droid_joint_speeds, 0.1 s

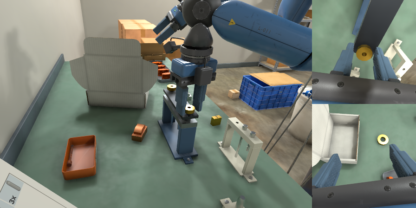R joints 11 6 112 4 -72 161, 608 -298 252, 72 -6 -69, 8 -98 17, 94. L joints -13 20 87 0 -107 127, 542 110 152, 0 0 -100, -91 -41 0, 39. Torso joints 830. Base. Camera 646 540 399, -4 -87 -49, -100 3 3

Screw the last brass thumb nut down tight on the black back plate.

[0.00, 0.00, 0.00, 0.00, 0.00, 0.00, 0.00, 0.00, 0.00, 0.00, 0.00, -0.01, 0.66, 0.76, 0.000, 0.000, 0.000, 0.00]
